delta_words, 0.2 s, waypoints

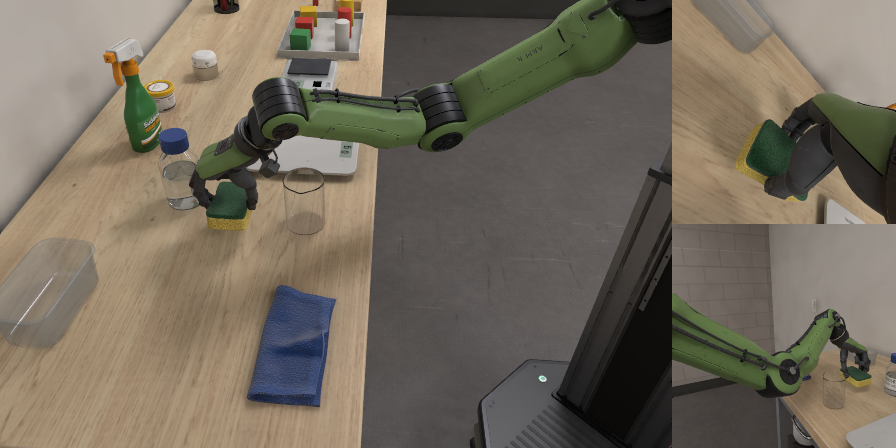R -181 584 762, 3 98 21, -99 0 14, 55, tips 15 12 125, 23 81 126, 7 82 126, -10 41 61. Camera 1551, 0 64 77, 100 1 0

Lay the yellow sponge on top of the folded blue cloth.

R right 12 up 14 near 24 close 16t500503500i500498500m500497500r500500500
